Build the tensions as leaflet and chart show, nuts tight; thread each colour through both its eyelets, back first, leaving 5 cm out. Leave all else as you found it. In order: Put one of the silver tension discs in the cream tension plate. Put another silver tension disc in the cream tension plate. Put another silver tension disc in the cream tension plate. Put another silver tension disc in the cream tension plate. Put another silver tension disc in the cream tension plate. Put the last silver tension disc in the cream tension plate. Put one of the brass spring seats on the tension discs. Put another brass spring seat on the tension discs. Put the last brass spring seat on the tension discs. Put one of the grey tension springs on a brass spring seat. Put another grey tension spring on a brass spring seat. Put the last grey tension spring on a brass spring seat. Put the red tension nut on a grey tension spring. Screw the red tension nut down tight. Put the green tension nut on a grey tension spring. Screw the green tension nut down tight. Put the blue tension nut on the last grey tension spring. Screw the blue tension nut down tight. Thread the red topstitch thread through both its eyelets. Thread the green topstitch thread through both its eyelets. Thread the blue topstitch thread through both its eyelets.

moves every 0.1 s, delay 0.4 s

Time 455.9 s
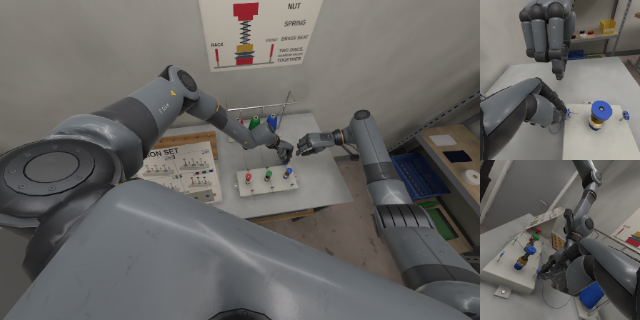C562 R570655340460591503409459507005t517531623i525562625m506544575r487540567e592598259 L554674338513591461418488444000t516456623i524447625m506456569r487459561e463568331 E522562

hold
hold
hold
hold
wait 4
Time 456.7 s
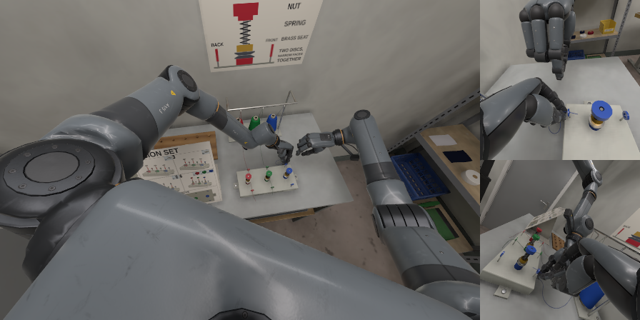C562 R570655340460591503409459507005t517531623i525562625m506544575r487540567e592598259 L554674338513591461418488444000t516456623i524447625m506456569r487459561e463568331 E522562

hold
hold
hold
hold
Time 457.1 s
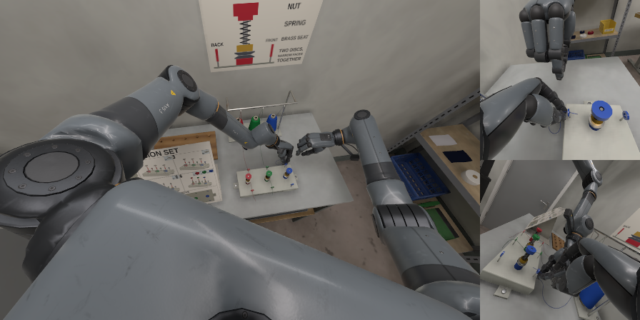C562 R570655340460591503409459507005t517531623i525562625m506544575r487540567e592598259 L554674338513591461418488444000t516456623i524447625m506456569r487459561e463568331 E522562

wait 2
R495503496502505500500
R490507491504510500500
R488509487504513500500
R487508486505514500500
R486509486506515501500e497520455
R486509487506515501500e494518456
R486509487505515500500
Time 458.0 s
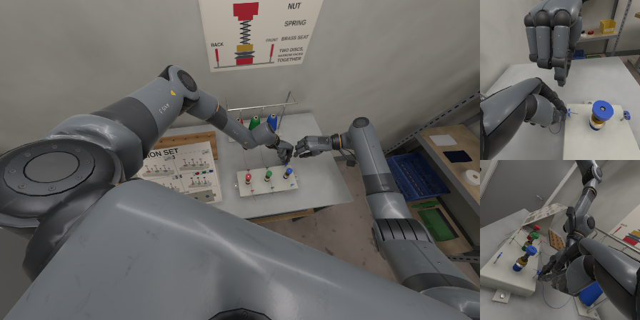C562 R567657338461591512410459516005t517531623i525562625m506544575r487540567e592605248 L554674338513591461418488444000t516456623i524447625m506456569r487459561e463568331 E522562

R486509488505514500500
R489511492504510501500
R492511496503506501500
R496507499501503500500
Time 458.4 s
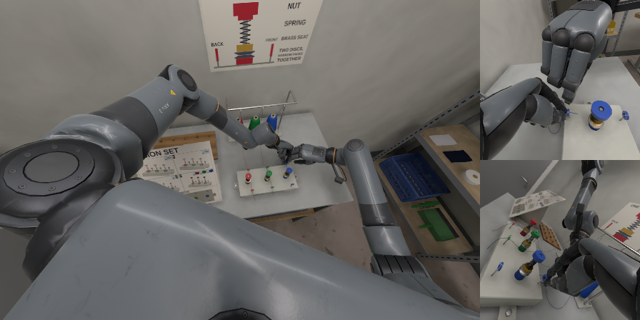C562 R561661332465590527416458533005t517531623i525562625m506544575r487540567e589613229 L554674338513591461418488444000t516456623i524447625m506456569r487459561e463568331 E522562

R499503500
hold
hold
hold
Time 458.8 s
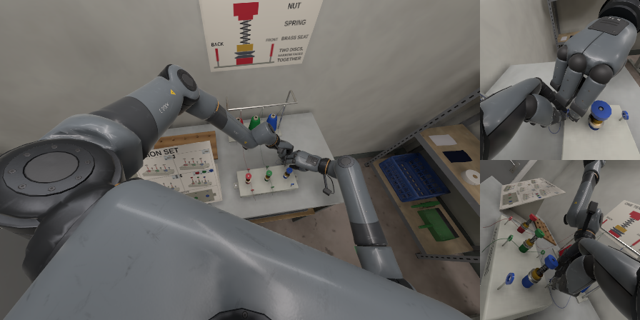C562 R558665330468588535420456540005t517531623i525562625m506544575r487540567e585616222 L554673338513591461418488444000t516456623i524447625m506456569r487459561e463568331 E522562

hold
hold
hold
hold
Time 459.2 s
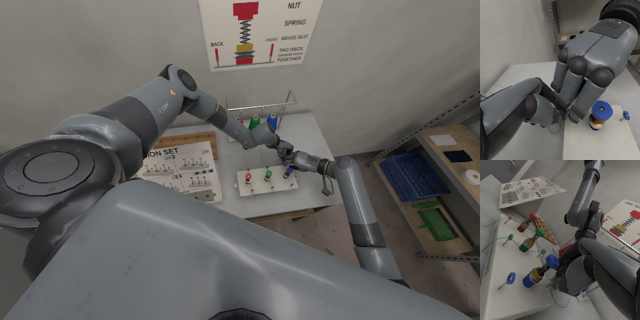C562 R558665330468588534420456540005t517531623i525562625m506544575r487540567e585616221 L554673338513591461418488444000t516456623i524447625m506456569r487459561e463568331 E522562

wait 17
R499505501
R499511502
R499512503
R499511503
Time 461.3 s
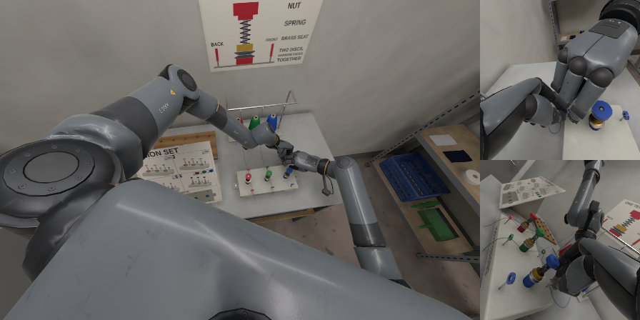C562 R558665330468588534420456540005t517531623i525562625m506544575r487540567e585616221 L554673338513591461418488444000t516456623i524447625m506456569r487459561e463568331 E522562

R499507501
hold
hold
Rt500502500i500497500
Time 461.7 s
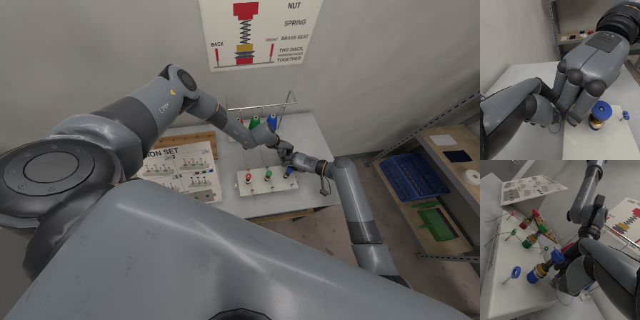C562 R558670331468588534420456540005t517531623i525562625m506544575r487540567e584616224 L554674338513591461418488444000t516456623i524447625m506456569r487459561e463568331 E522562

R500500500t500504500i500495500
Rt500504500i500495500
Rt500504500i500494500
Rt500504500i500494500
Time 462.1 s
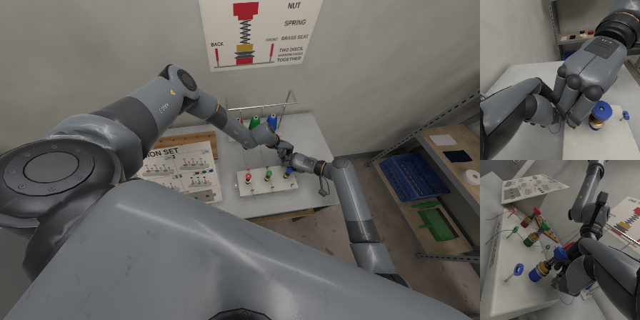C562 R558671331468588534420456540005t517531623i525561625m506544575r487540567e584616224 L554673338513591461418488444000t516456623i524447625m506456569r487459561e463568331 E522562

Rt500504500i500494500
Rt500504500
Rt500504500
Rt500504500
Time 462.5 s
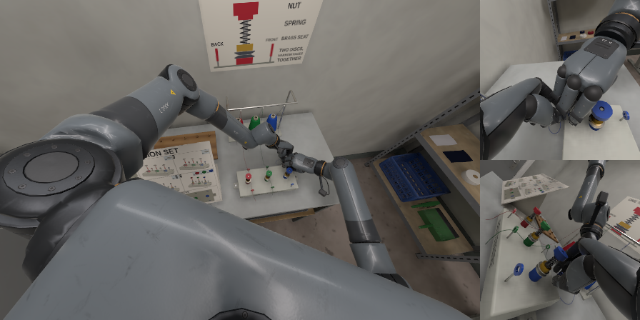C562 R558671331468588534420456540000t517536623i524555625m506544575r487540567e584616224 L554674338513591461418488444000t516456623i524447625m506456569r487459561e463568331 E522562

Rt500503499i499494498m500500499r500500499
Rt500504499i499493498m500500497r500500497
hold
Rm500500497r500500497
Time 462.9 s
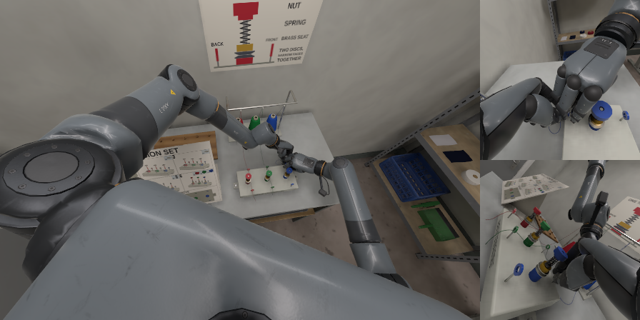C562 R558671331468588534420456540000t517540624i524552625m506544575r487540567e584616224 L554673338513591461418488444000t516456623i524447625m506456569r487459561e463568331 E522562

Rm500500497r500500497
Rm500500497r500501498
hold
Rr500501499
hold
Lt501499499i500502499r500500501
Lt501505500i500498500m500500503r500501503
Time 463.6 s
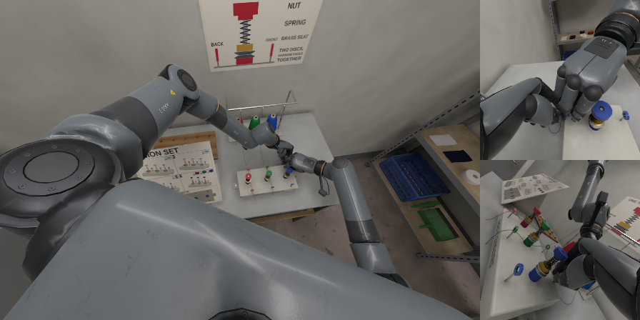C562 R558671331468588534420456540000t516540624i524549624m506544569r487541561e584616224 L554673338513591461418488444000t516456623i524447625m506456569r487459561e463568331 E522562

Lt501510500i501494500m500500505r500501505
Lt501510500i501493500m500500505
Lr500500503
hold
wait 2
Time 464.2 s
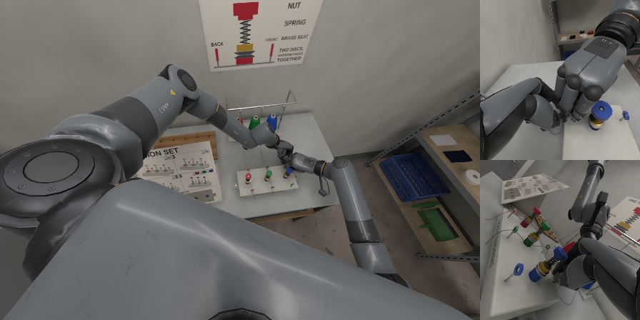C562 R558671331468588534420456540000t516540624i524549624m506544569r487542561e584616224 L554673338513591461418488444000t517464623i524443624m506456574r487460566e463568331 E522562

R502495500
R504488499 L500499500
R506485499497501502500 L499494504
R507485499492502504500 L497487510
R508487500488503507500 L496480514500497499500
